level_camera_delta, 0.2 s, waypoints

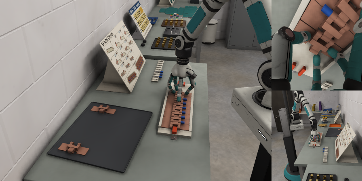R 214 673 1163, -1 100 -6, -86 2 51, 48, tips 0 -32 147, 107 -34 135, 19 28 147, -18 24 145, -103 -34 138. Base. Camera 703, -1 50 87, 100 2 0

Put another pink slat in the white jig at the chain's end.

R500500500500500500499t500500500i500500500m500499500r500500500l500500500
